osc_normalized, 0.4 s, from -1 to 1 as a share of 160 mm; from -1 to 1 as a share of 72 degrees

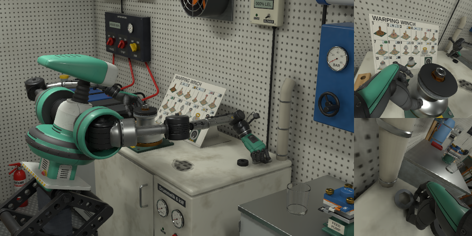R 763 -379 806, 22 -1 -98, 0 -100 1, 9, tips 18 30 106, 18 63 108, 6 44 63, -10 41 57, -22 41 52. L 477 174 946, -2 -72 -70, -100 1 2, 44, tips 15 -6 124, 15 -87 125, 7 -43 74, -10 -40 66, -21 -39 60. Base. Camera -661 -1765 1595, 55 78 -29, 82 -58 0

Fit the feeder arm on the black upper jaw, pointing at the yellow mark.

[-0.006, -0.001, 0.013, 0.000, 0.000, 0.000, 1.00, 0.000, 0.000, 0.000, 0.000, 0.000, 0.000, 0.000, 0.000, 0.000, -0.003, 0.016, -0.003, 0.000, 0.000, 0.000, 0.000, 0.000, 0.000, 0.000, 0.000, 0.000, 0.08, 0.000, 0.000, 0.000, 0.000, 0.000, 0.000, 0.000, 0.000, 0.000, 0.000, 0.000, 0.000, 0.000, 0.000, 0.000, 0.000, 0.000, 0.000]
